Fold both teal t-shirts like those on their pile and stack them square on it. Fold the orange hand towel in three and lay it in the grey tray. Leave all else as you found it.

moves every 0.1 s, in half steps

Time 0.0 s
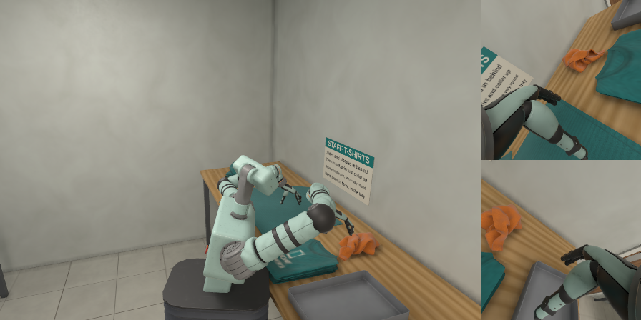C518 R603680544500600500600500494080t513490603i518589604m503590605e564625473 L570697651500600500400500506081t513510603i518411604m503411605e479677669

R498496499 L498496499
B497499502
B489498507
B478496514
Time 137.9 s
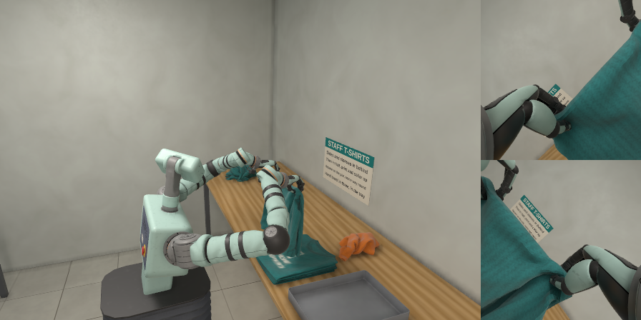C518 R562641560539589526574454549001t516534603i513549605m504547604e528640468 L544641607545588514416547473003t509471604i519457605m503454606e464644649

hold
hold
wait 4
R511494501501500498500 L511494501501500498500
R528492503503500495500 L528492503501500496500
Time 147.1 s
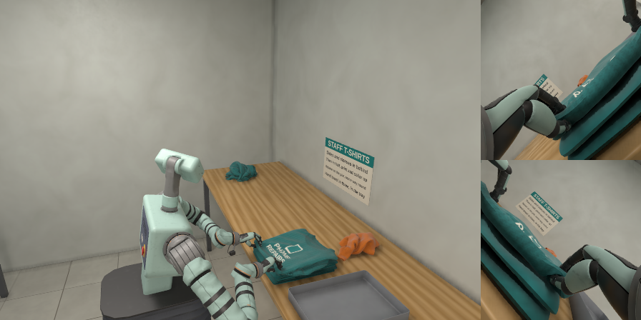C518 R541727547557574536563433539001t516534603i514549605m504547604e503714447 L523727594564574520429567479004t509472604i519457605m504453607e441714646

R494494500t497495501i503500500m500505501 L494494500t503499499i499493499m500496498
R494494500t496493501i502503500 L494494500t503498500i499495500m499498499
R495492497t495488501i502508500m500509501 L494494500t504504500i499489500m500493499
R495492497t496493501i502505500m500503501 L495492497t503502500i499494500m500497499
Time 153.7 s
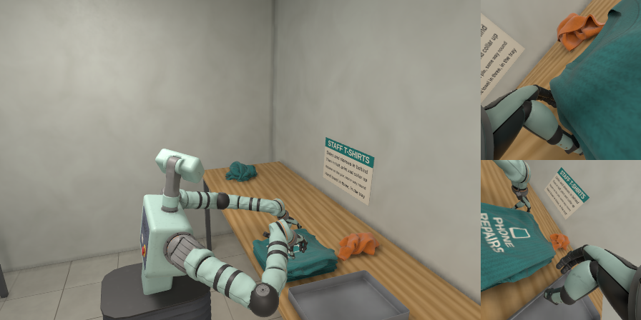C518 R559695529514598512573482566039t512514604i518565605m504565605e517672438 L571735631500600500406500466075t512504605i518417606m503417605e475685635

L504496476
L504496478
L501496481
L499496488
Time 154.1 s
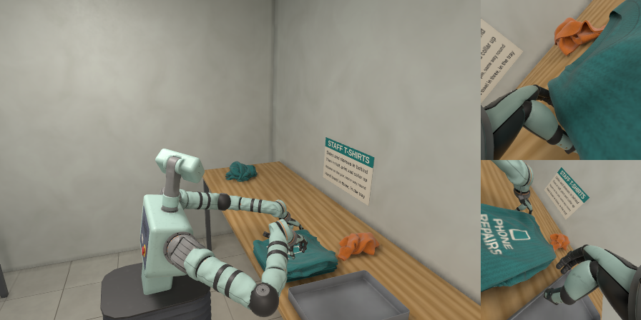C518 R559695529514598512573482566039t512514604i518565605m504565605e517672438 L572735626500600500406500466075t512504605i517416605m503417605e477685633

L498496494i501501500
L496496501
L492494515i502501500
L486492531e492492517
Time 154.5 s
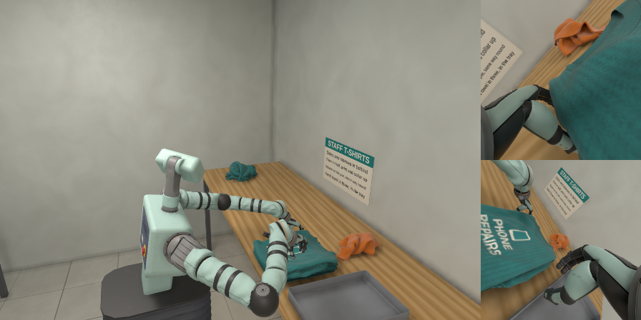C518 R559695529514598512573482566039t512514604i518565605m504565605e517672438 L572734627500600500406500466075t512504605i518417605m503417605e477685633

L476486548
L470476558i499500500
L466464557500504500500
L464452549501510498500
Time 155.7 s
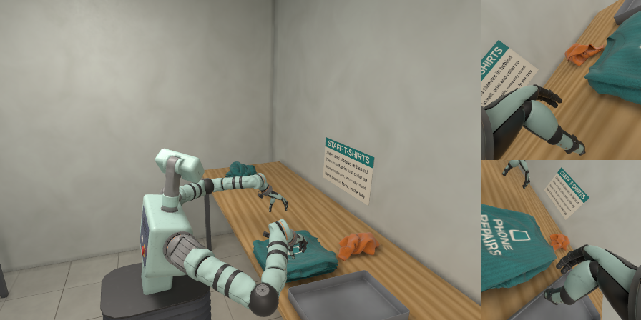C518 R559695529514598512573482566039t512514604i518565605m504565605e517672438 L552704647508600501401508494075t512504605i517417605m503417605e453674659

L493480498
hold
L498496499
hold
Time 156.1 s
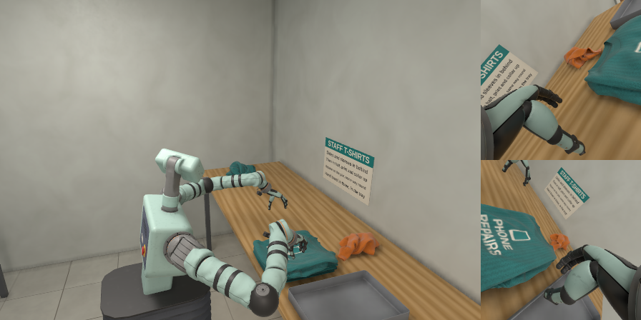C518 R559695529514598512573482566039t512514604i518565605m504565605e517672438 L551702647508600501400508496075t512504605i517417605m503417605e453673659

R498498501t500497500i500503500m500503500 L498498499t501501500i500499500m500499500
R512500505499504502500t500496500i500504500m500504500 L503502497500498500500
R528504513497508503500t500498500i500502500m500502500 L511510495500494500500t500502500i500497500m500497500
R546510523497512503500t500494500i500506500m500506500 L520518490499490502500
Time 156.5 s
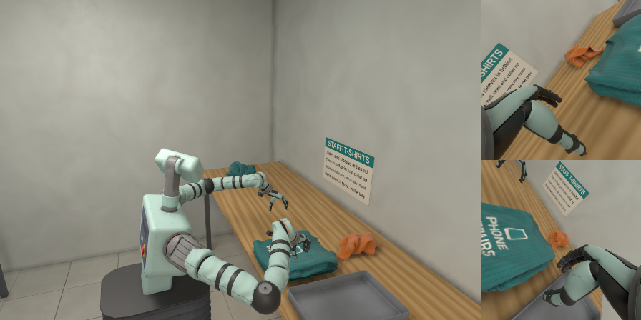C518 R564696531512599510576484563045t512511604i518568605m504568605e519673441 L553704646508600501401508493079t513506605i518414605m503415605e454673658

R559516527497514503500t500498500i500502500m500502500 L526526489499486502500t500502500i500498500m500497500
R562522529497516505500t500493500i500507500m500507500 L527528486501484502500t500502500i500499500
R559526527497516505500t501498500i500502500m500501500 L527528486501486502500t500503499i500498499m500497500
R557532526497516503500t501493500i500507500m500506500 L525532485499486502500
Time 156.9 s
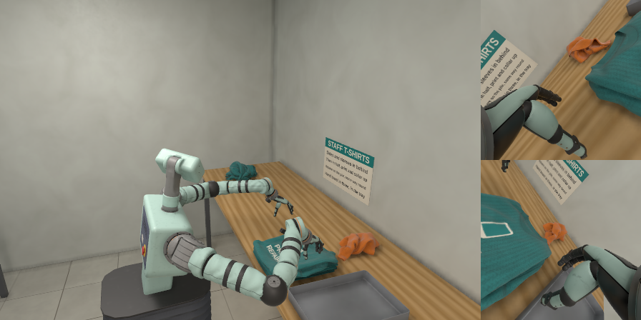C518 R578702538508599506584490554055t513506605i518573605m504573605e525677454 L560711644505600501402505482081t513508604i518413605m503412606e461676653

R554538524497518503500t500498500i500502500m500502500 L522536483499486502500
R548546522497518503500t500493500i500507500m500507500 L522540483501486504500t500502500i500498500m500498500
R540554518497516505500t500489500i500510500m500511500 L520544482501488504500
R528562513497516505500t500487499i500512499m500513500 L515546479501490502500
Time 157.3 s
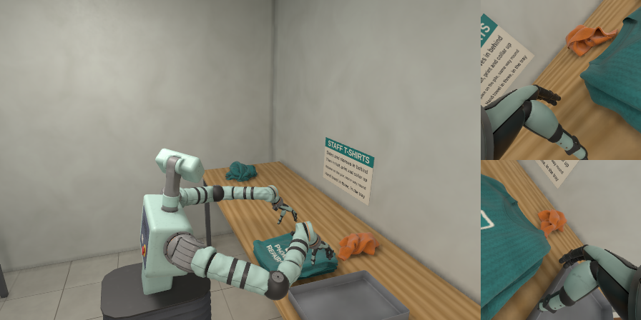C518 R588714542504600502590496543075t513496605i518584606m504583606e528681465 L565721640502600500404502472081t512511603i518412604m503410606e468679647

R519568509497516505500 L511546478498490501500
R512570505497512505500 L507542481498492501500
R505568505497510503500 L504538484501494502500e516512477
R502552501498508501500 L501528487
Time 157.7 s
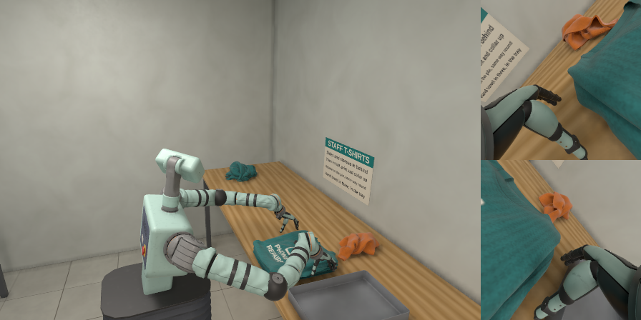C518 R590730544500600500594500535080t513490603i518589604m504589606e528688472 L567731636500600500406500467081t512511603i518413605m503410606e471683642

R500532500500504500500 L500516492500498500500
R495514504 L500506492
R494502510500500500500 L499498490
R494496514 L500496485
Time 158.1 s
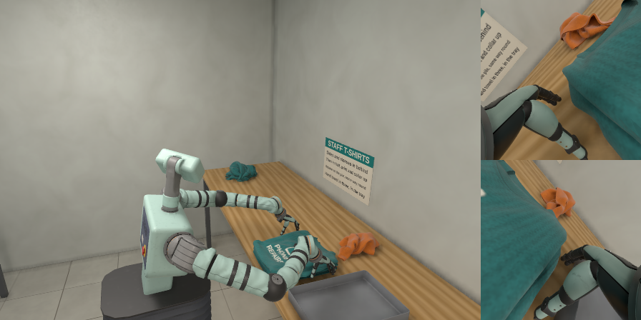C518 R590733545500600500594500534080t513490603i518589604m504589606e528690474 L568733634500600500406500466081t512511603i518413605m503410606e472684640

R491496519 L503496481
R491496521 L504496476
R491496521 L504496476
R491496521 L502496479
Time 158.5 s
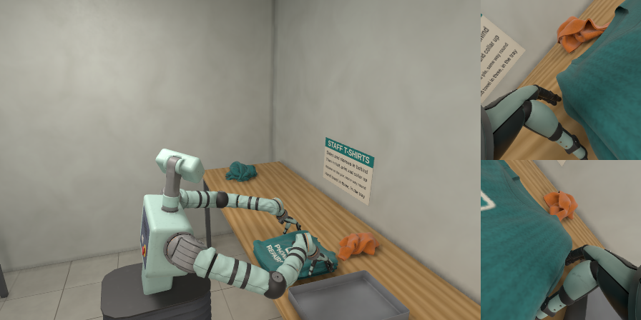C518 R589733550500600500594500534080t513490603i518589604m504589606e528691477 L569733629500600500406500466081t512511603i518413605m503410606e474684638

R491496521 L502496479
R490496524 L504496478
R489496522 L503496481
R491498519 L502496483
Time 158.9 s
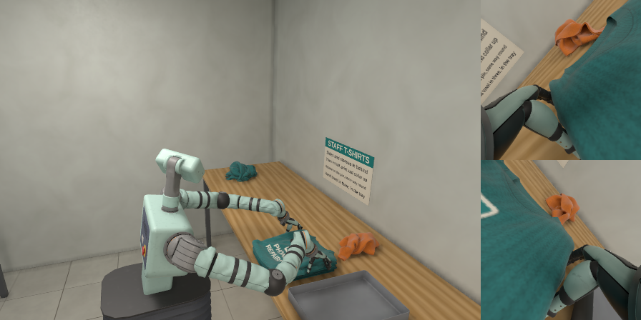C518 R588733554500600499594500533080t511490603i513589604m503589606e528691481 L571733626500600500406500466081t512511603i514413604m503410606e475685635

R492498515i503500500 L500496485
Rt504500500i506500500 L499496488i504498500
R494496508i508500501 L498496492t504500501i505497500
R496494495t506500501 L495494504i506498500
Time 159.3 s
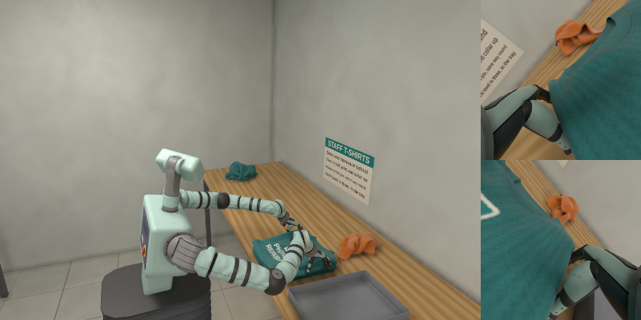C518 R588733554500600499594500533080t509489603i513589604m503589606e528691482 L571733625500600500406500465081t510509603i513410604m503410605e476685635

R500494477t507500501i509501501 L489494520t505501500i507499500m501501500
R507488459 L480490541t504501500i508499500
R508480446t501500500 L474482555t501501500i504500500
R501466452500498500500t498500500i498501500 L470470556499504498500t499500500i499500500
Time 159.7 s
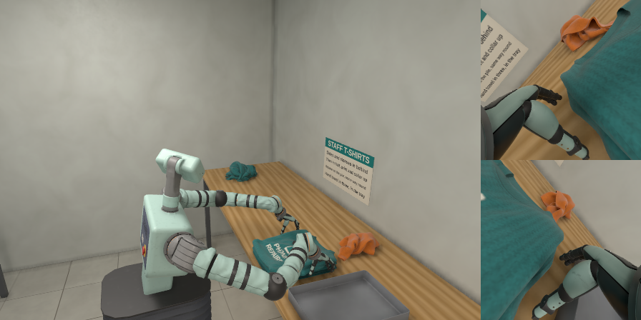C518 R589730545500600500594500534080t515489603i521587605m504589606e528690474 L567731635501600500406501467081t514511603i521412605m504410605e472684641

R494458464500496500500e501476466 L464462551501508498500
R490450472501492498500 L462452542501510498500
R485446477501490498500t499500500i499501500 L461446532501512498500t499500500e466474541
R483444482501490498500i499500500 L461442523501514498500
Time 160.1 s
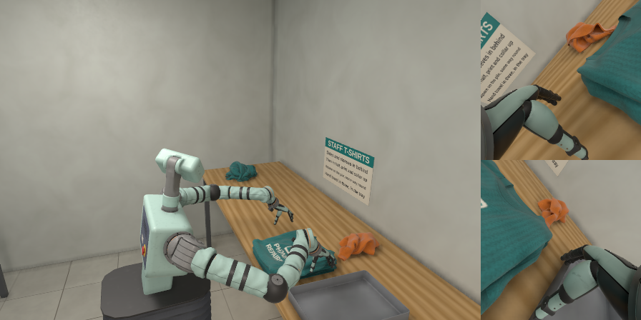C518 R587719539502600501592498540080t513489603i518590604m504589606e528685466 L559720644503600501403504475081t513510603i518411604m504410605e463680651

R481440484501490496500 L462438519499516496500
R479438485501490496500 L462436513499518496500
R478438487503488497500 L462436506501518496500
R478438489503488497500 L465434501501518496500
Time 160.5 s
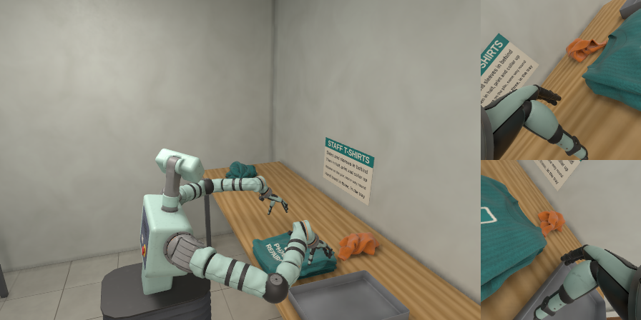C518 R583706536505600503588494547080t513489603i518589604m504589606e527679459 L551707646507600501401507488081t513511603i518411604m504410605e454674659

R479438491503488497500 L466434499499518496500
R483452492501490498500 L474448497499514498500
R488470495 L482466497499508498500
R493484498500498500500 L491482498
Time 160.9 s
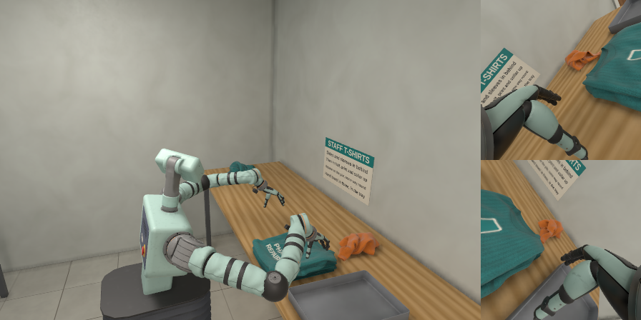C518 R580697535507600504585492552080t513489603i518589604m504589606e527675456 L546697646510600500401510496081t513511603i518411604m504410605e448670662

hold
hold
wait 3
R498496499
L497496497
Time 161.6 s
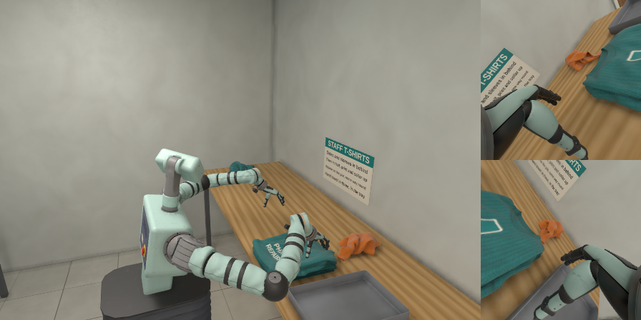C518 R580697535507600504585492553080t513489603i518589604m504589606e527674456 L546697646509600500401509496081t513511603i518411604m504410605e448670662

hold
L498496499
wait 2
B500501500
B501504500
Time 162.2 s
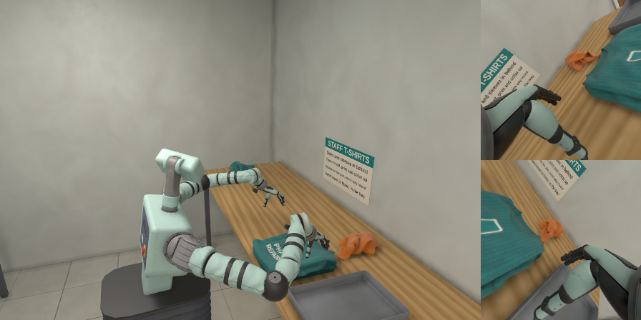C518 R580697535507600504585492552080t513489603i518589604m504589606e527674456 L546697646509600500401509496081t513511603i518411604m504410605e448669662

B502509500
R499496502 B503514499
B505519499
B506524499
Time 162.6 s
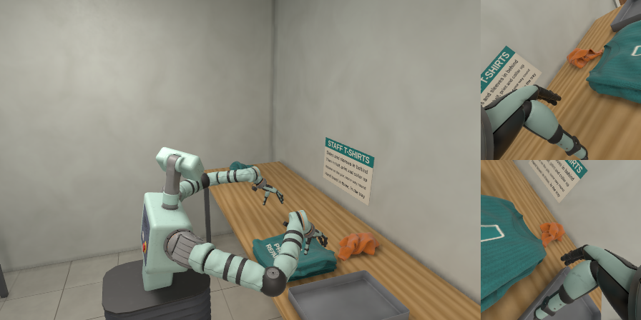C518 R579697542507600504585492552080t513489603i518589604m504589606e526674462 L546697652509600500401509497081t513511603i518411604m504410605e448669668

B506528499
B507532499
L496496501500502500500 B508537499
B509541498
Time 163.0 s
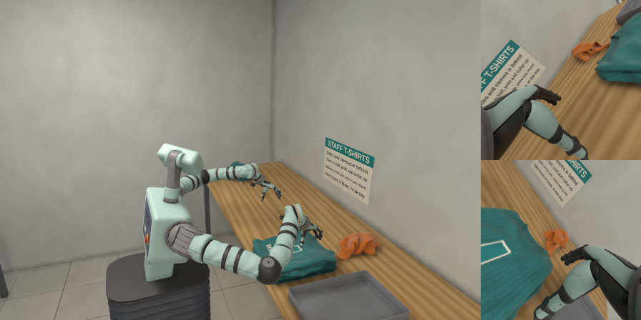C518 R577697557507600504585492552080t513489603i518589604m504589606e523674476 L544697667509600500400509498081t513511603i518411604m504410605e446669683

B510545498
B511548498
B512552498
B513555498
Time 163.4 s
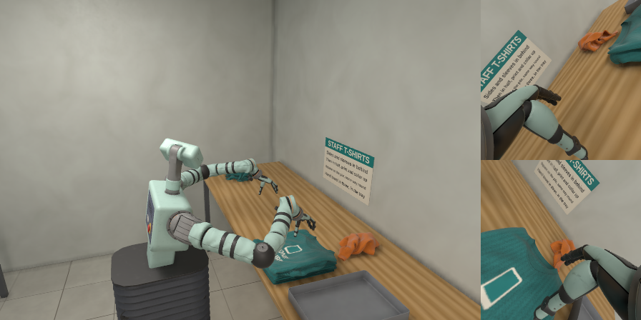C518 R574697579507600504585492551080t513489603i518589604m504589606e520674497 L542697689509600500400509498081t513511603i518411604m504410605e444670704

B513558498
B514561498
B515563498
B515565497
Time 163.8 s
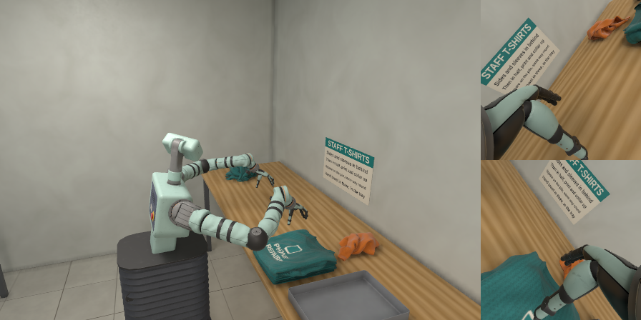C518 R571697602507600504586492551080t513489603i518589604m504589606e516674524 L539697713509600500400509499081t513511603i518411604m504410605e441669731

B515567497
B515568498
B516570498
B516571497
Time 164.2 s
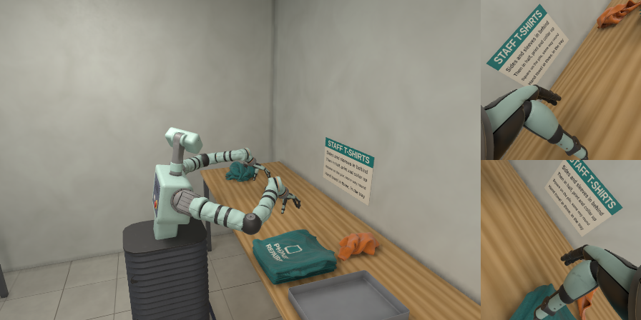C518 R566697636507600504586492550080t513489603i518589604m504589606e511674554 L536697747509600500400509500081t513511603i518411604m504410605e438669762

B516571497
B517571497
B517571497
B516570497
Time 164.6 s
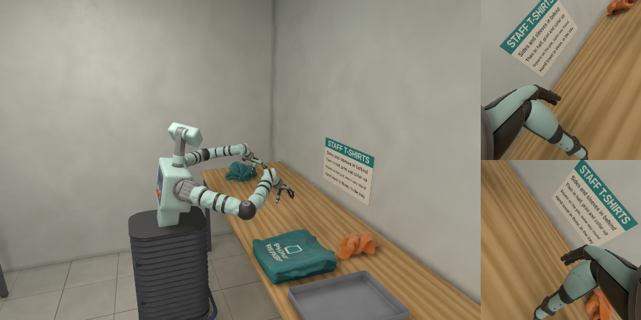C518 R563697667507600504587492549080t513489603i518589604m504589606e507674585 L533697778509600500400509501081t513511603i518411604m504410605e436669794

B515570497
B515569498
B516567498
B515564498
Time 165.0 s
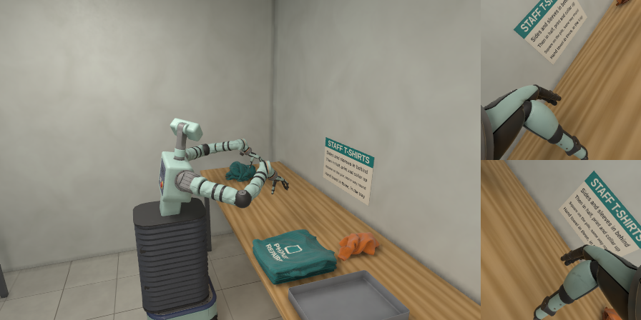C518 R559697697507600504587492549080t513489603i518589604m504589606e503674616 L531697808509600500400509502081t513511603i518411604m504410605e434669826

B514563497
B514560497
B513558498
B512555498
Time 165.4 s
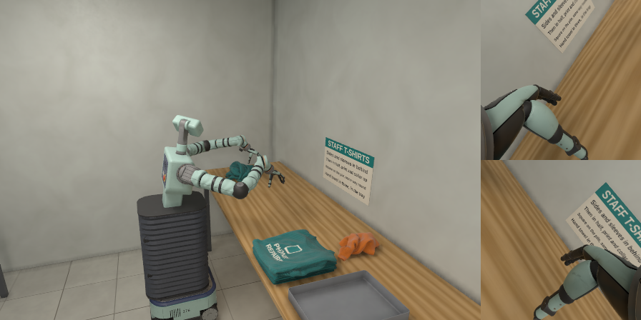C518 R557697723507600504587492548080t513489603i518589604m504589606e500674643 L529697835509600500400509502081t513511603i518411604m504410605e432669853

B512552498
B511548498
B510544498
B509540499
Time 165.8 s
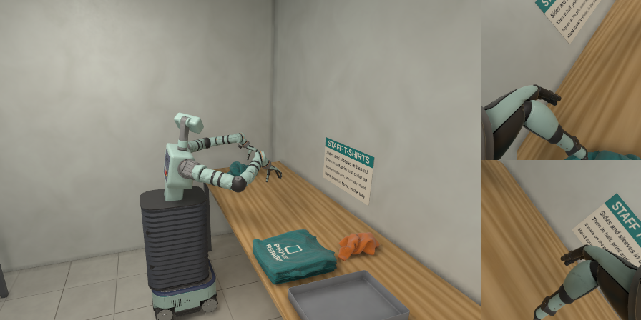C518 R555697743507600504588492548080t513489603i518589604m504589606e497674664 L528697855509600499400509503081t513511603i518411604m504410605e431669875

B509537499
B508533498
B506528499
B505523499
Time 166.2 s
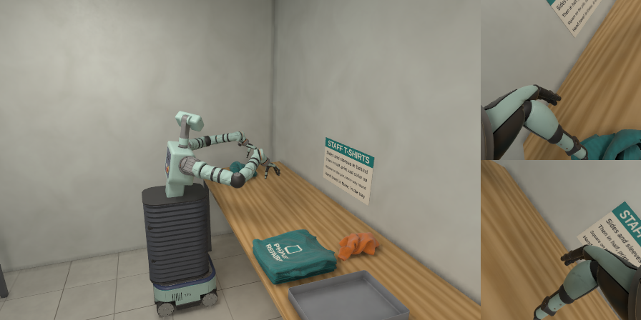C518 R554697757507600503588492547080t513489603i518589604m504589606e496674679 L527697869509600499400509503081t513511603i518411604m504410605e430669890

B504518499
B503514500
B502509500
B501504499
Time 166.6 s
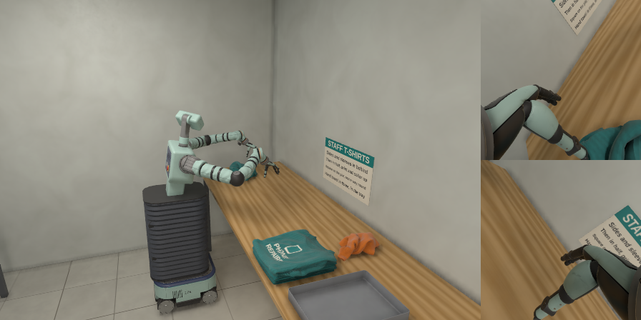C518 R553697762507600503588492547080t513489603i518589604m504589606e495674685 L526697874509600499400509503081t513511603i518411604m504410605e430669897

hold
hold
hold
hold
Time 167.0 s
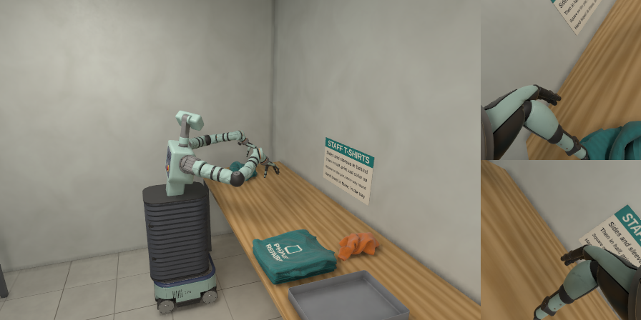C518 R553697762507600504588492547080t513489603i518589604m504589606e495674686 L527697874509600500400509504081t513511603i518411604m504410605e430669897

hold
L502508501501496504500t500497501i499504501m500504500
L508518500500494508500t500496501i499503501m500501500
L512530499499490513500t500488503i499507502m500504500
